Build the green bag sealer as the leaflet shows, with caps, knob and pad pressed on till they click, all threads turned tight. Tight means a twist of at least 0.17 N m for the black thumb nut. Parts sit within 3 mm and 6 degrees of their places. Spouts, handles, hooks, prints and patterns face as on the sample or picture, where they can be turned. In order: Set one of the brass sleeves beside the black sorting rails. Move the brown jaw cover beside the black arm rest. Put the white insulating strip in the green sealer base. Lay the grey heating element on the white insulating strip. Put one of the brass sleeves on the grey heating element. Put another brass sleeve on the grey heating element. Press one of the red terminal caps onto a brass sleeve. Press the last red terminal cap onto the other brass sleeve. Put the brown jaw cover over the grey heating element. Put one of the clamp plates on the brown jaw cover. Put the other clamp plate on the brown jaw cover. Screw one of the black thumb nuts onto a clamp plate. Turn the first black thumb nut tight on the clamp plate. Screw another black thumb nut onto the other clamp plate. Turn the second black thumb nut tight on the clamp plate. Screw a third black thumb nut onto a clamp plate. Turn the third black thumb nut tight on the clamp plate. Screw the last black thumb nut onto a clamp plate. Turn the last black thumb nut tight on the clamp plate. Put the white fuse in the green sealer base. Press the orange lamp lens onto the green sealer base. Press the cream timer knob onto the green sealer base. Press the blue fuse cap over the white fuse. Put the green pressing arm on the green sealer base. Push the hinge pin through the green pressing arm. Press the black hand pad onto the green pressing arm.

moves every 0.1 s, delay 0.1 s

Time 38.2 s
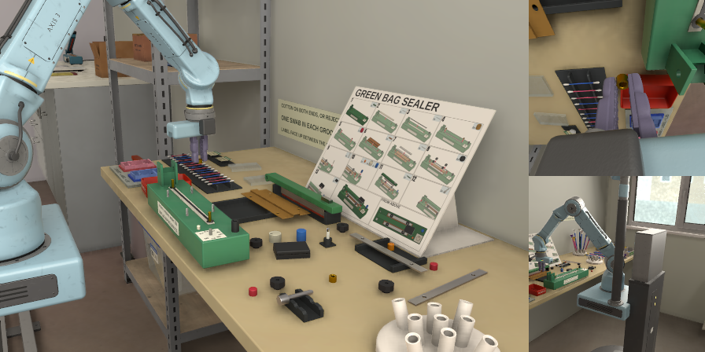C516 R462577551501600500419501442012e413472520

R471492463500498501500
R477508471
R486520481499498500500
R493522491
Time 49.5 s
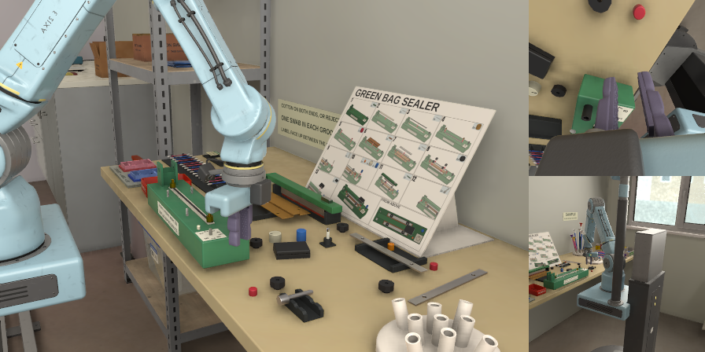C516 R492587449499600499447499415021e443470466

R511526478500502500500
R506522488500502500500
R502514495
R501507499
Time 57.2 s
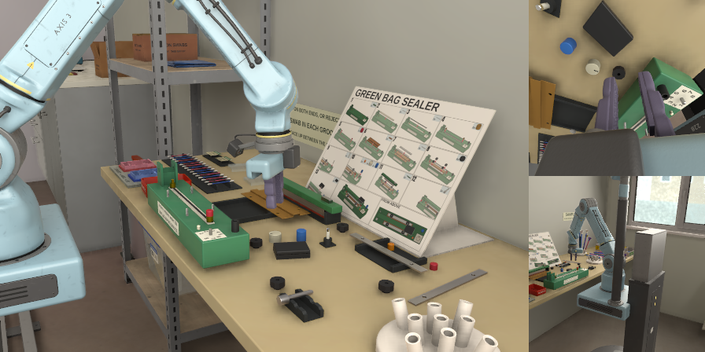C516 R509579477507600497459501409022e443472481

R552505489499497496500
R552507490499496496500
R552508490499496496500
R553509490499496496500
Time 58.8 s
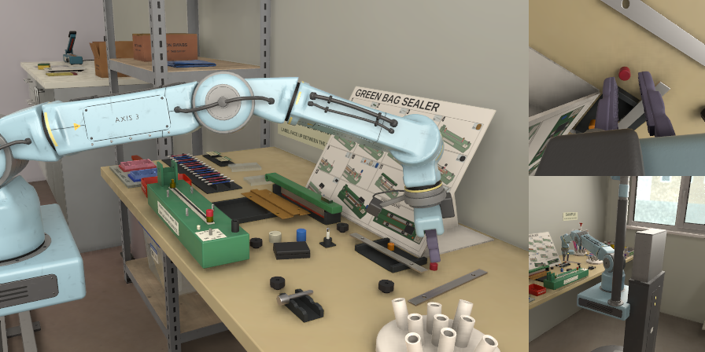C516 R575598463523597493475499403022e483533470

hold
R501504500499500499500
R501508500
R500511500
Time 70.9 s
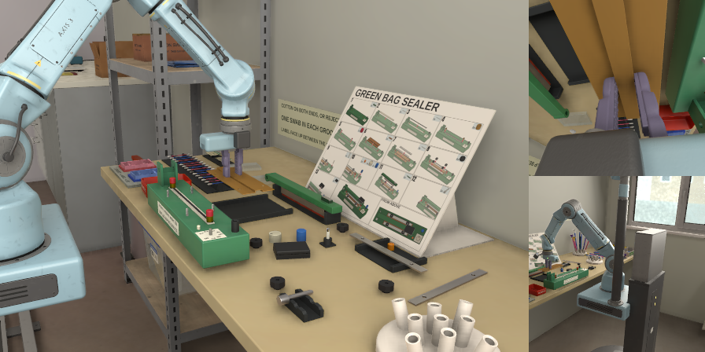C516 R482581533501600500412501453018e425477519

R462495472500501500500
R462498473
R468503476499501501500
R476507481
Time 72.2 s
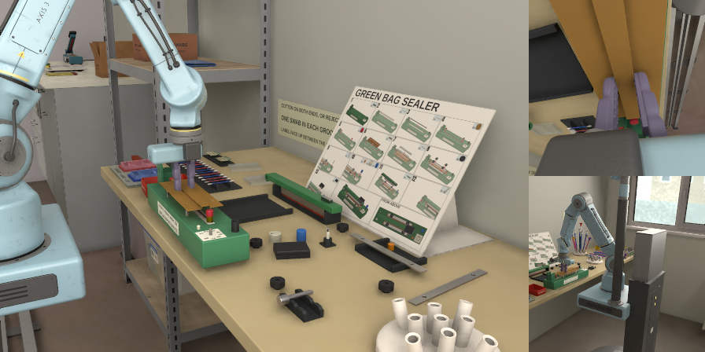C516 R460584516501600501410501456018e415465508

R500505500
R500506500
R500507500
R501506500
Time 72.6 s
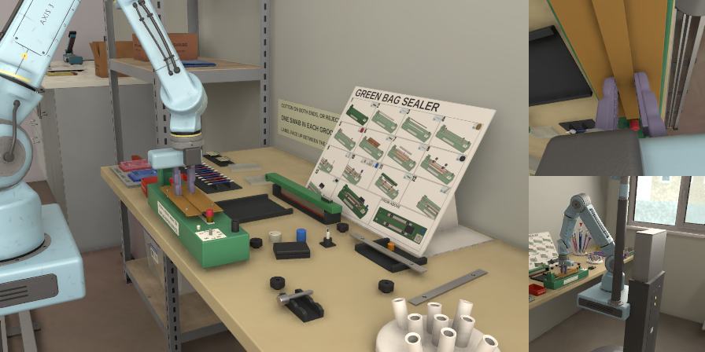C516 R460587516501600501410501455018e417466509

R500505500
R500503500
R500502500
hold
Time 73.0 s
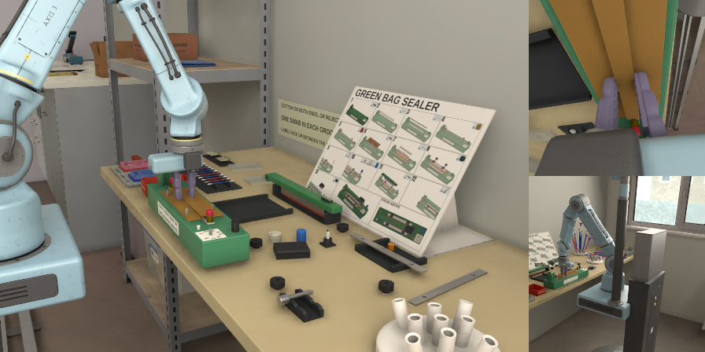C516 R460589516501600501410501456018e419468509

R500501500
hold
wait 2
R500500500500500500510
R500500500500500500506
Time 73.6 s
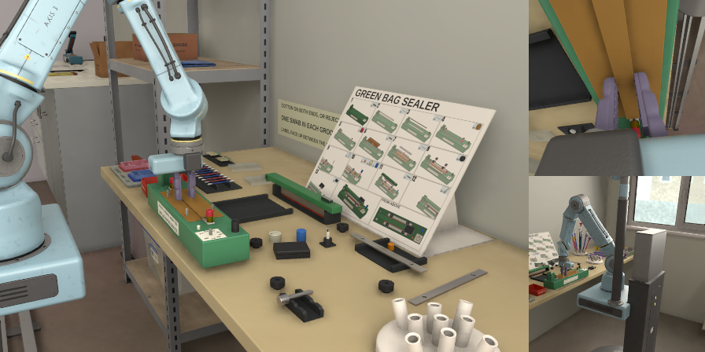C516 R460590516501600501410501456018e419468510

hold
hold
R501499500
hold
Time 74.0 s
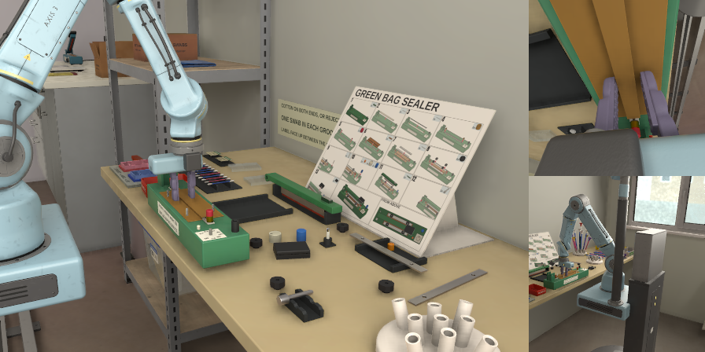C516 R460589516501600500410501456024e419468510

R503495500
R506490498
R516489494
R531490488
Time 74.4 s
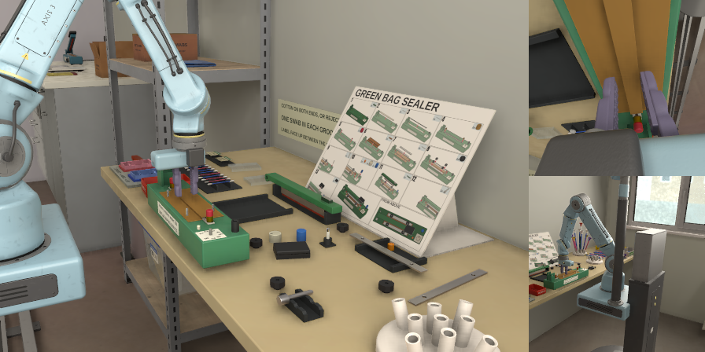C516 R462586516501600501410501455024e418467509

R543493484499499500500
R547496482
R549498481500499500500
R549499481
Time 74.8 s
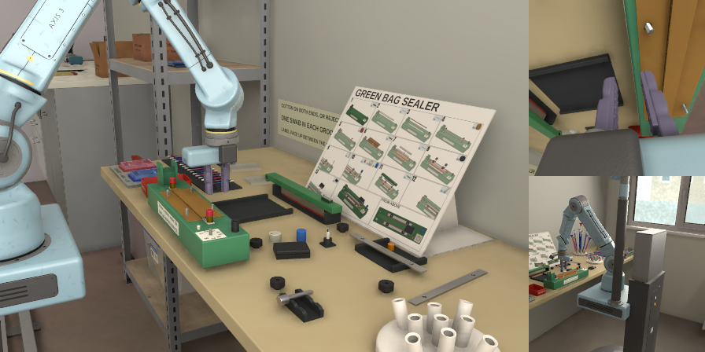C516 R478584509501600500411501455024e426470507

R549501481500499500500
R549502482
R549503481
R549503481500499500500
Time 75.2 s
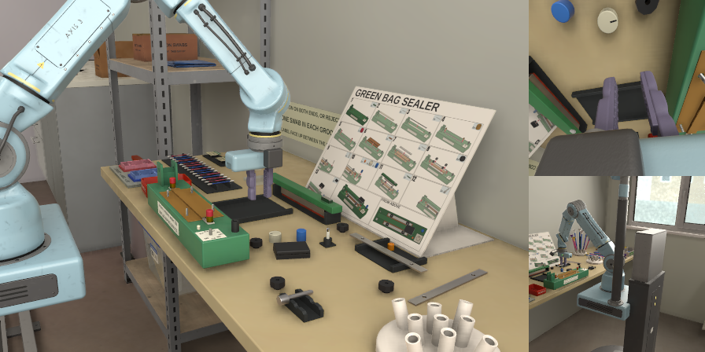C516 R503584500500600500411500454024e440477504

R549504481
R549506481
R548507481
R548508481500499499500
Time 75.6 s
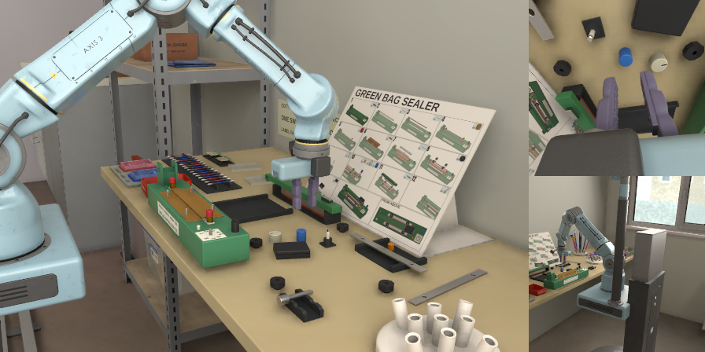C516 R525586491500600499412499453024e455488499

R548509482
R548511482
R543514483500499500500
R535516486
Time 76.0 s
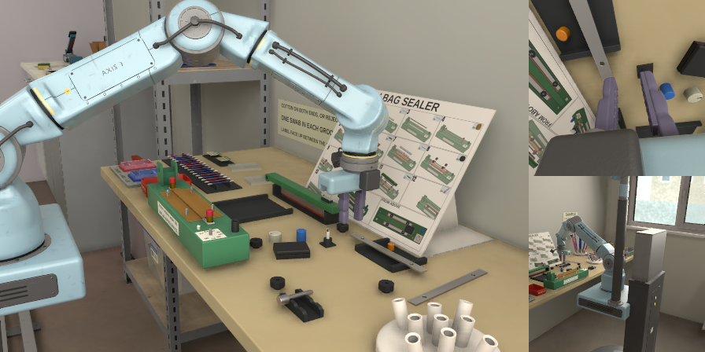C516 R545590483500600499413499452024e469505492

R524516491
R513514495
R505509498
R501504500
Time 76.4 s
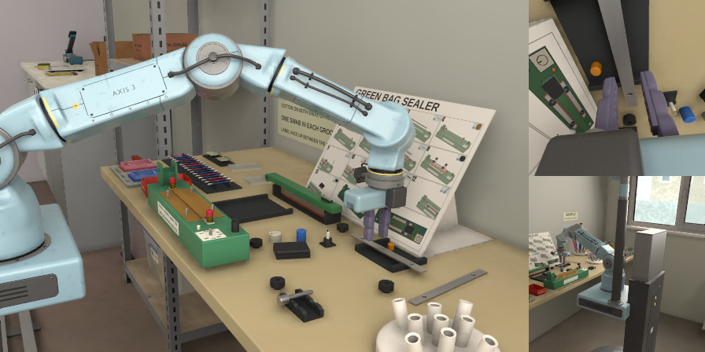C516 R554597479500600499413499451024e477519486

hold
hold
R500500500
R500502500
R500506500500499499500
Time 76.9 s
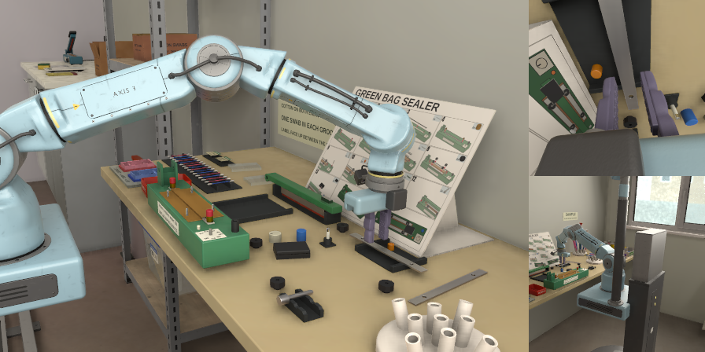C516 R554597479500600499413499451024e477520486

R500508500
R500508500
R499506500500500500477
R498503499
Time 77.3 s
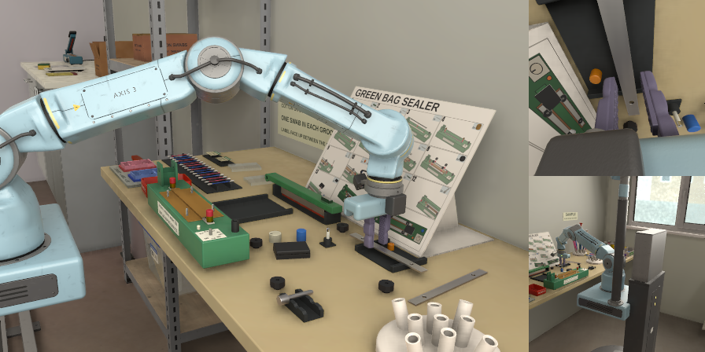C516 R554600479501600499413500450024e478521486

hold
hold
R500500500
hold
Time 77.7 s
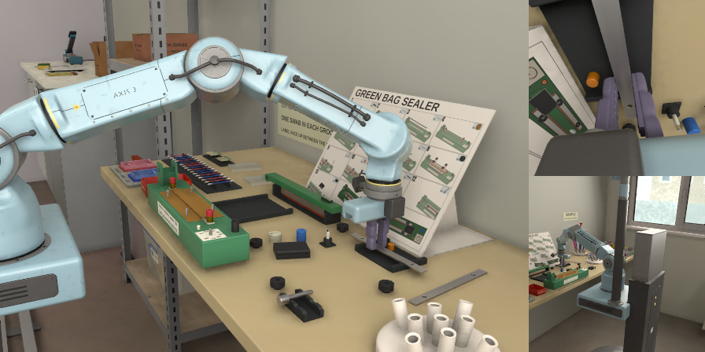C516 R554601479501600499413500450015e478521486

hold
hold
hold
R499493500
R496485502
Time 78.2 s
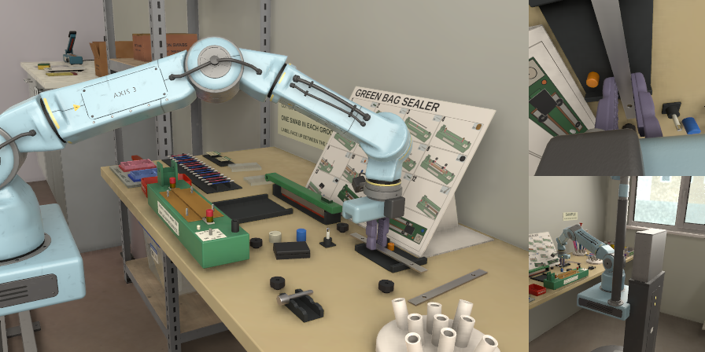C516 R554601479501600499413500450015e478521486

R484477507
R471475513
R462476517500501500500
R458481519
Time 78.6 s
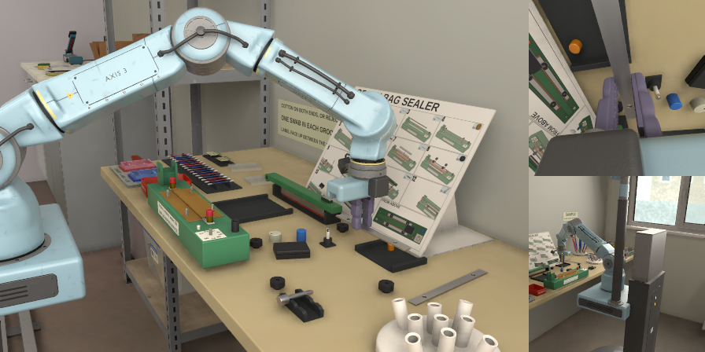C516 R545591483502600499413501450015e472509490

R455485520500501501500
R454487520
R453489520499501501500
R453491520
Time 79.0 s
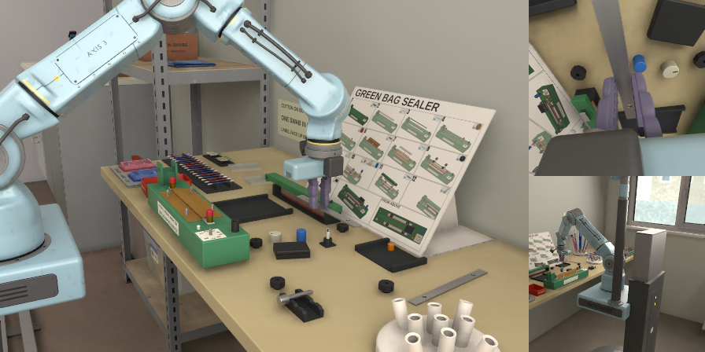C516 R525584492501600499412501452015e458491497

R454493521500501501500
R453493521
R453494520500501500500
R453496520
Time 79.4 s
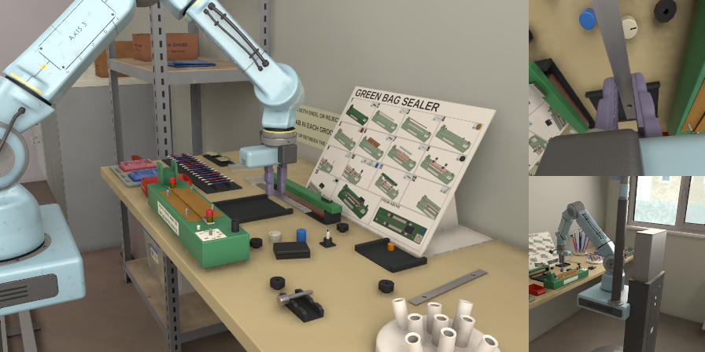C516 R504581501501600500412500453015e443479502

R453497521499501501500
R454498521
R453499520500501500500
R454501519
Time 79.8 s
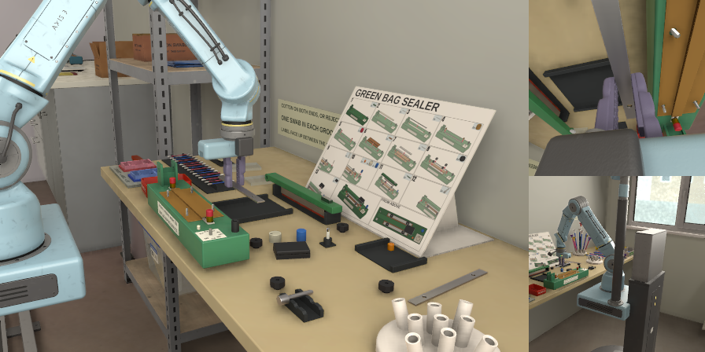C516 R484580510500600499411500454015e429471506

R460504517500501501500
R469507514500501501500
R481509509
R490509504
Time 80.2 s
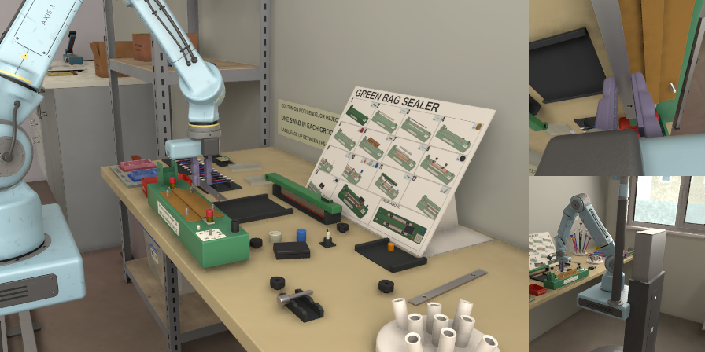C516 R468582517500600499410500456015e419467508

R497506501
hold
hold
R501502500
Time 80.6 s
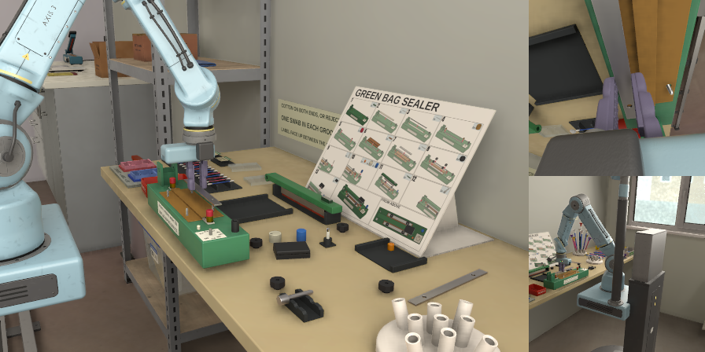C516 R466584518500600499410500456015e419468510

R501504500501501500500
R501505500
R500505500
R500504500500499500500
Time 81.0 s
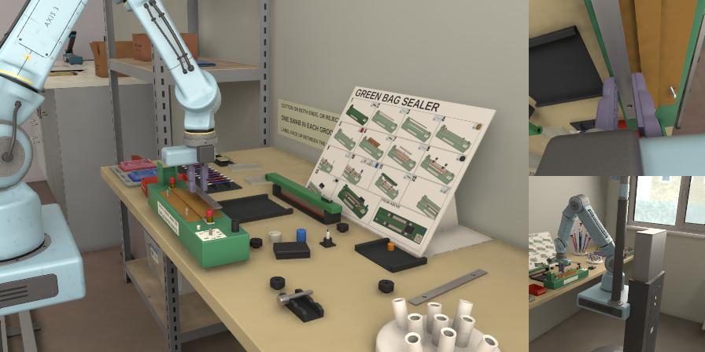C516 R467586518500600500410500457015e420468510

R500502500
R500501500500500500500
R500501500500501500500
R500502500
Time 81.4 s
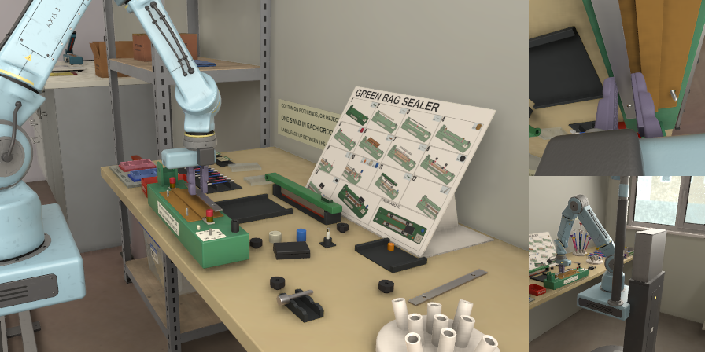C516 R467587518500600500410500456015e421469510

R500503500
R500503500
R500503500
hold
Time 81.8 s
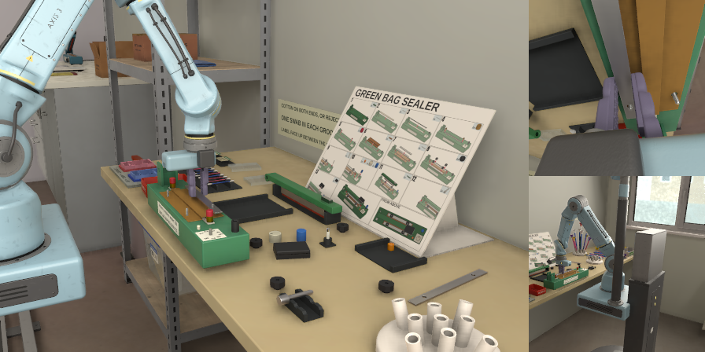C516 R467588518500600500410500457015e422469510

hold
hold
R500500500500500500510
R500500500500500500506
hold
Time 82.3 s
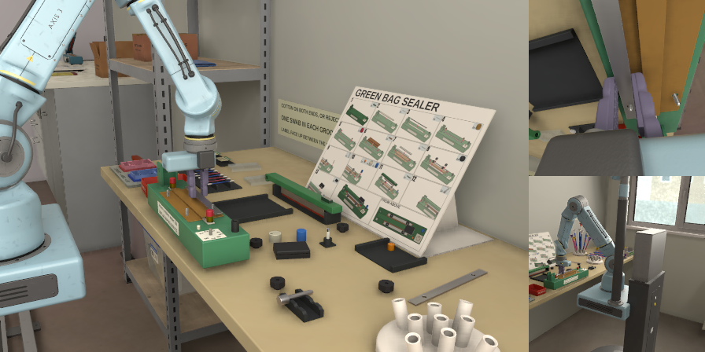C516 R467589518500600500410500457017e422470511

hold
hold
R498498499
R499495497
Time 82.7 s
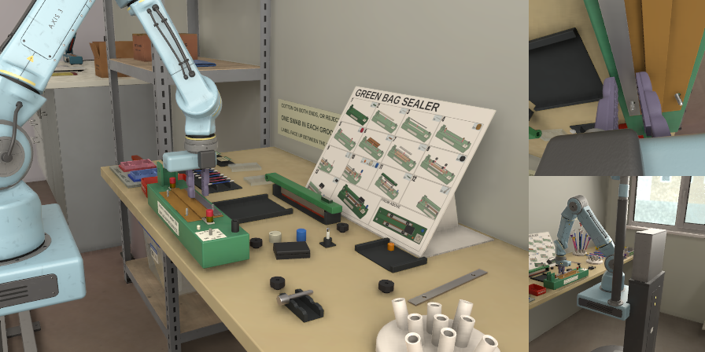C516 R467589518501600501410501457019e422470511

R502490494500498501500
R511489487500494501504
R525490477500489500500
R535494471499485500500
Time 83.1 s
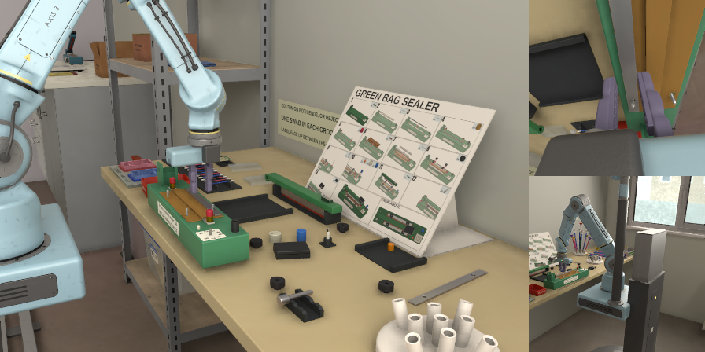C516 R471585514500600501413501451023e422468508

R539496467499481500500
R539498466500479500500
R539500466500479500500
R539501466500479500500
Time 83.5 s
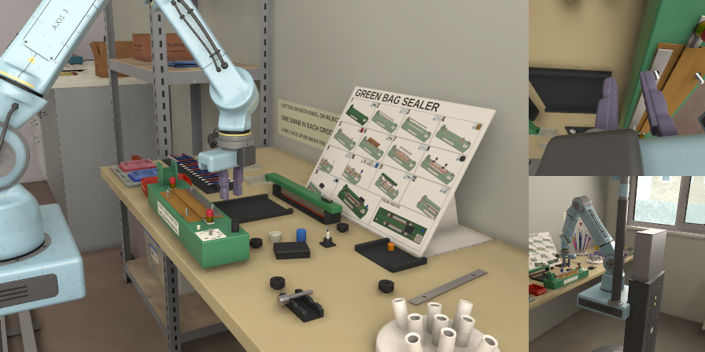C516 R488583499500600500431500428024e433470499

R539502466500479499500
R540502465500479499500
R539502466500479500500
R539503466500479500500
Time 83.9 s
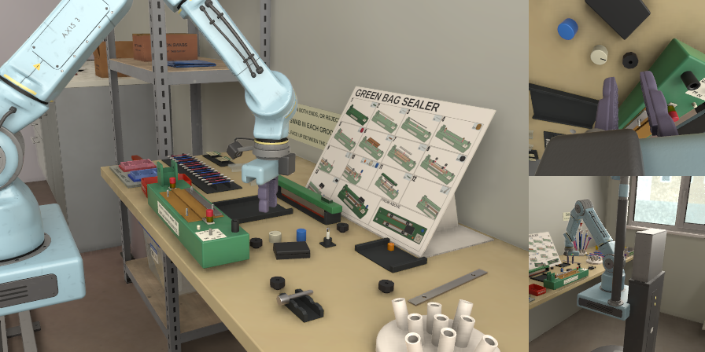C516 R505584484500600500457500410024e445475488

R539504465500479499500
R539505466500479499500
R539505466500479500500
R540506465500479500500
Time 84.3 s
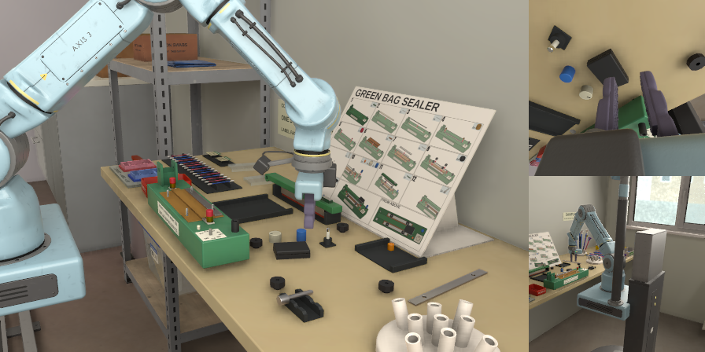C516 R522586469500600499489499401024e457483476

R539507466500479499500
R539508466500479499500
R539509466500479499500
R538511466500479500500
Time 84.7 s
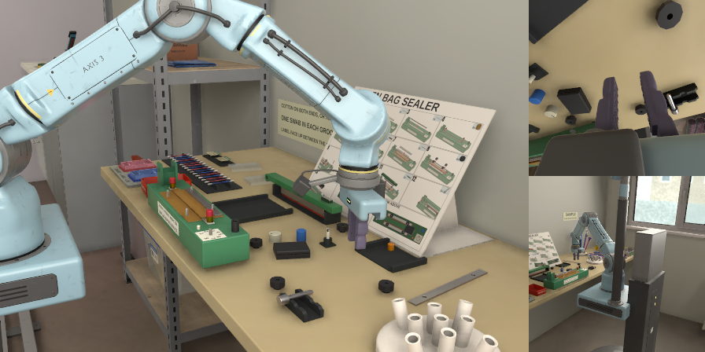C516 R539589453500600499521499402024e468496464

R537513468500480500500
R533515471500481499500
R528517476500483499500
R520517483500487499500
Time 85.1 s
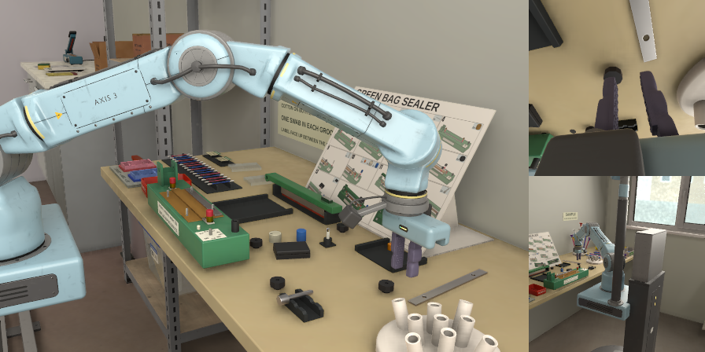C516 R553594441500600499546499411024e477515453

R511516492500493500500
R504510497500497500500
hold
R500501500
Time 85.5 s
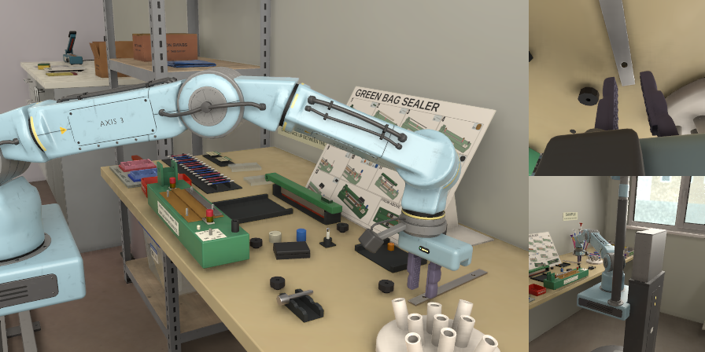C516 R559600436500600499558499418024e481529450

hold
hold
R500504500
R501508501500500499500
R501509501
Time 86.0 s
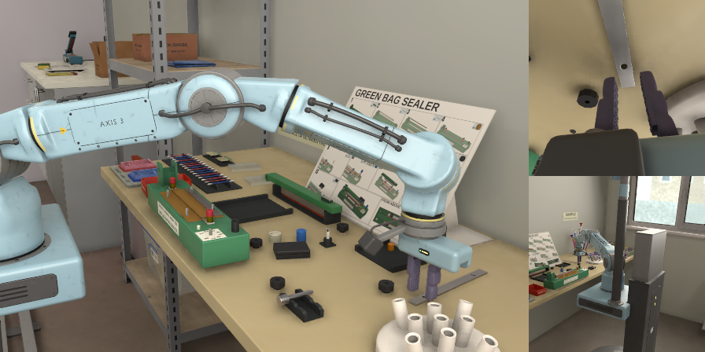C516 R559601436500600499558499418024e481529450

R500506500499500500477
R501504499
R501502498500500500500
hold
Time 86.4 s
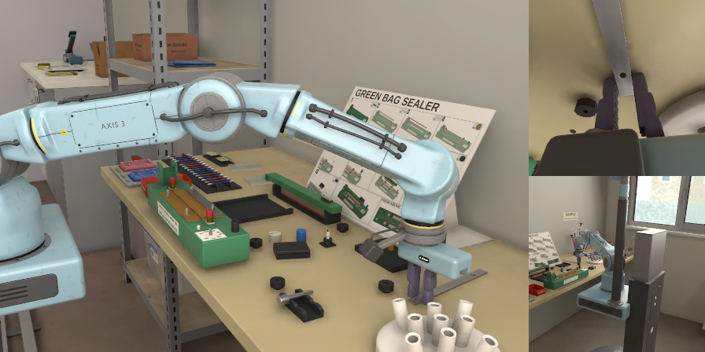C516 R559604436500600498558498418016e481531450

hold
hold
hold
hold
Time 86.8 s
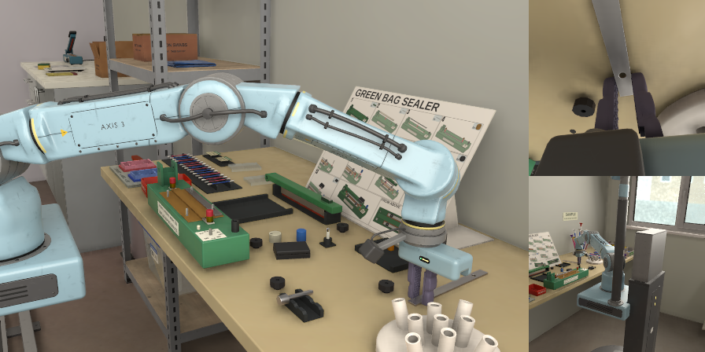C516 R559604435500600498558498418015e481531450

R499493501
R496485502500498500500
R487478507500494500500
R478477513500491500500
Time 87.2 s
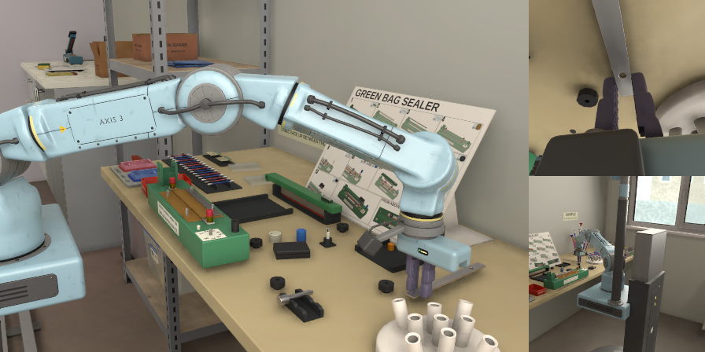C516 R558600436500600498560498420015e481528450

R471477517500488500500e482447511
R465480520500485500500e478448512
R460483521500483500500e475451509
R456486523500482501500
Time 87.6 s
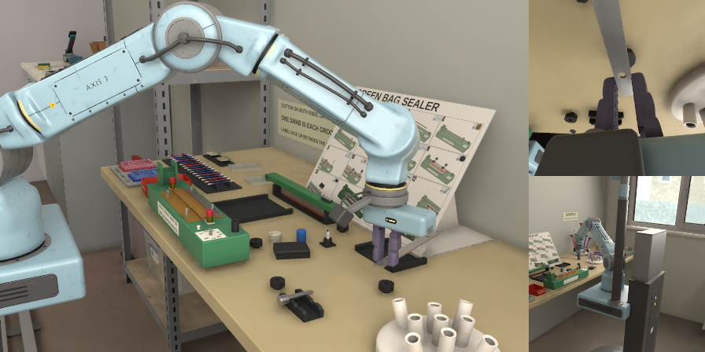C516 R546592443501600498572498431015e473505454

R454487525500481501500
R454489525500481500500
R454490524501481500500
R454491524500481501500
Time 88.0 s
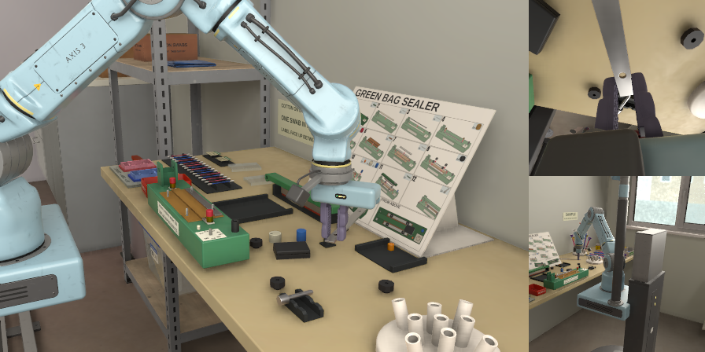C516 R524585455501600499590498457015e460486457

R454492524500481501500
R453494525500481501500
R453495524500482500500
R454495524500482500500
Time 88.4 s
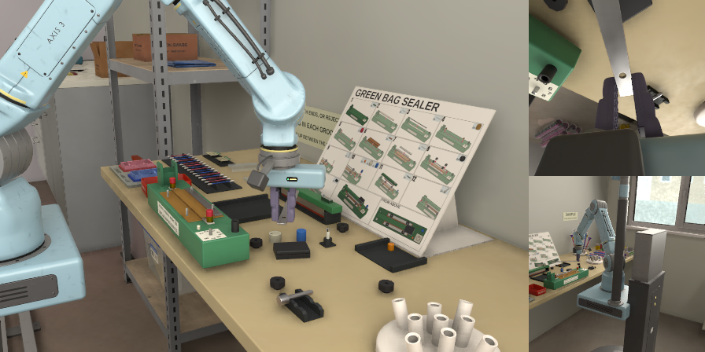C516 R503582465501600499599499485015e448474460

R454496525500481501500
R454497524500481501500
R454498524500481500500
R454499524501481500500
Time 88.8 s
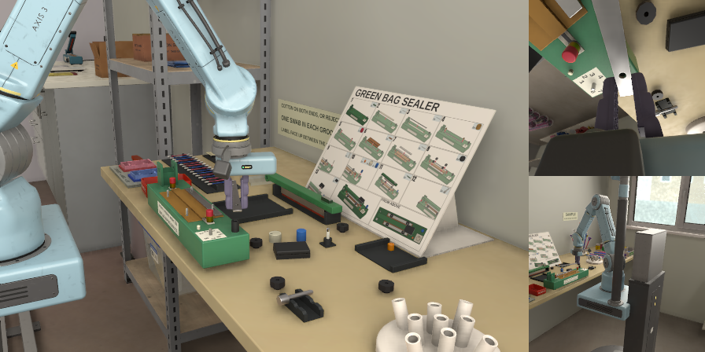C516 R483581476501600499599499515015e436465463

R456502523501482501500
R462505520500484501500
R471507516500487500500
R483509509500493500500
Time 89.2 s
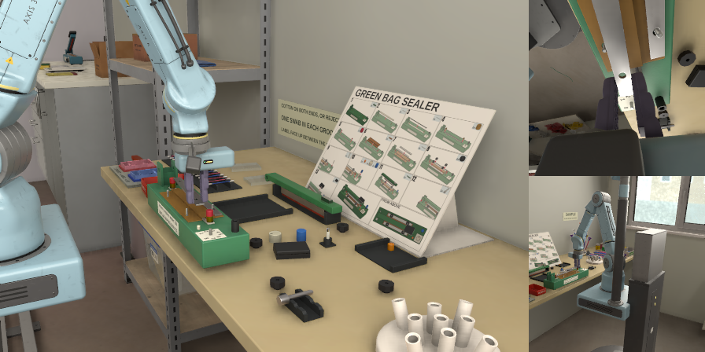C516 R465582486501600499592499540015e428461467

R493508504500497500500
hold
R499501500
hold
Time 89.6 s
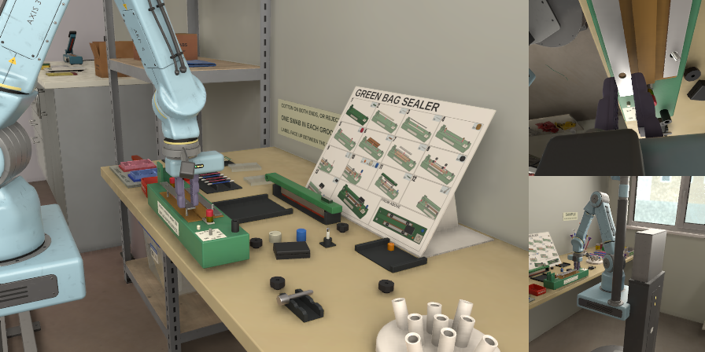C516 R462585488501600500590499544015e428461470

hold
R501502500500501500500
R501504500499501500500
R501505500
R500505500
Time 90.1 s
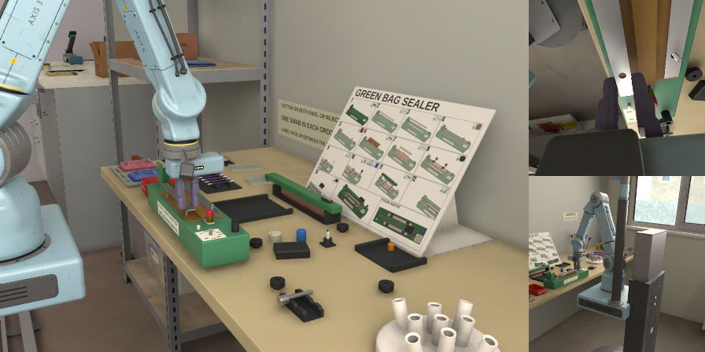C516 R462586488501600499590499544015e429462470

hold
R500502500
R500502500
R500502500500501500500
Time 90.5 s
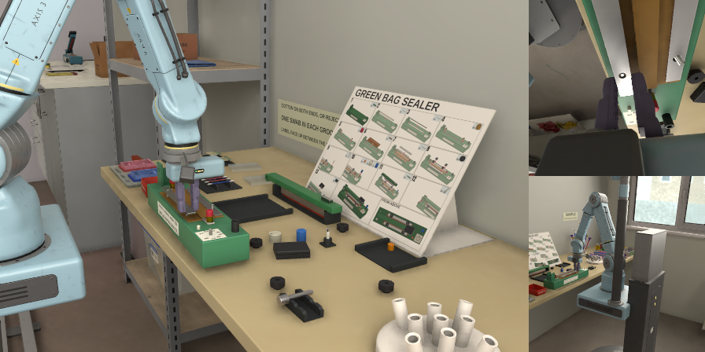C516 R462587488501600499590500544015e430462471

R500502500
R500503500
R500504500500500500500
R500503500
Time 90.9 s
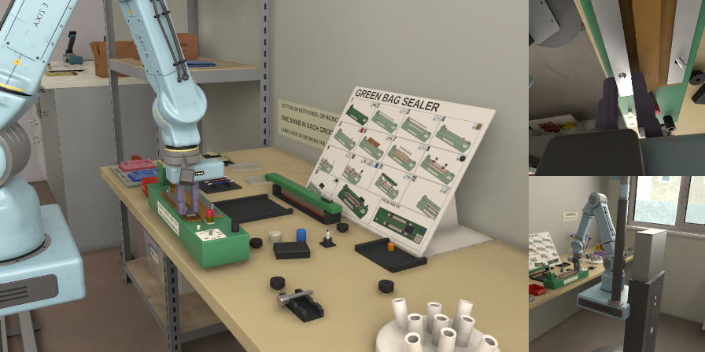C516 R462588488501600499590500543015e431463472

hold
R500501500
hold
hold
R500501500500500500510
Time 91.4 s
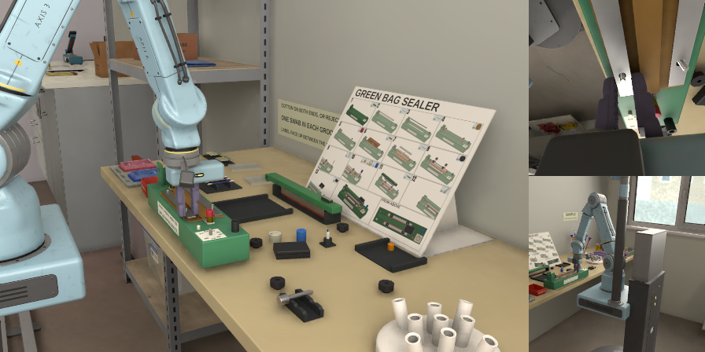C516 R462589488501600499590499543015e432463472

R500501500500500500505
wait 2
R500500500
R500499500
R501494499
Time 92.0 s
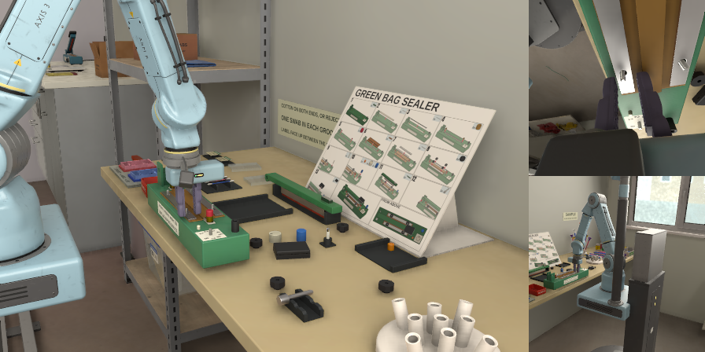C516 R462589488501600499590499543020e432463472

R501487499
R507480492500499500512
R517476481
R526479470500499501500
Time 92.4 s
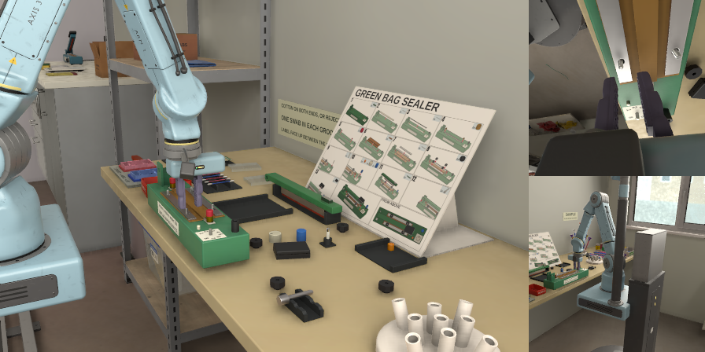C516 R462585487501600499590499543021e428461469

R532489464
R535499461500499500500
R536506460500499500500
R535511460500499500500
